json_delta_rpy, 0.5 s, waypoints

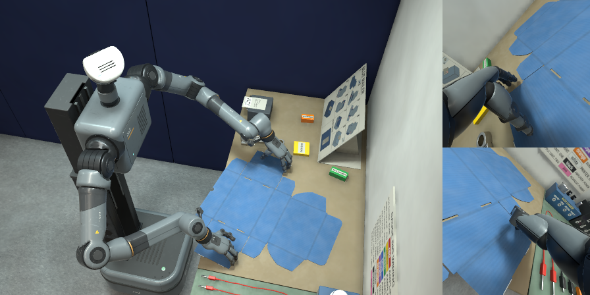R 487 -237 820, -7 0 -100, 100 -1 -7, 1, tips 58 90 67, 29 105 124, 6 110 124, -18 107 121. L 631 229 838, -8 2 -100, -96 28 8, 96, tips 17 13 122, 29 -106 123, 6 -107 125, -18 -107 121. Base. Camera 708 -998 2406, -16 62 -77, 97 23 -2

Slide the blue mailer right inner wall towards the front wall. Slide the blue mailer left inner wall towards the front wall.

{"right": {"position": {"x": -1.7, "y": -0.8, "z": -2.4}, "rotation": {"roll": 0.0, "pitch": 0.9, "yaw": 0.0}, "grip": 0.00, "index": {"index_x": 0.6, "index_y": 5.3, "index_z": -1.8}, "middle": {"middle_x": 0.0, "middle_y": -12.0, "middle_z": 2.4}, "ring": {"ring_x": 0.0, "ring_y": -0.1, "ring_z": 0.0}}, "left": {"position": {"x": 0.0, "y": 0.2, "z": -21.6}, "rotation": {"roll": 0.2, "pitch": -0.4, "yaw": 0.1}, "thumb": {"thumb_x": -0.1, "thumb_y": -0.1, "thumb_z": 0.0}, "index": {"index_x": 0.0, "index_y": 0.1, "index_z": 0.0}, "middle": {"middle_x": 0.0, "middle_y": 0.3, "middle_z": 0.1}}, "base": {"forward": -0.2, "left": 0.0, "turn_left": 0.0}}
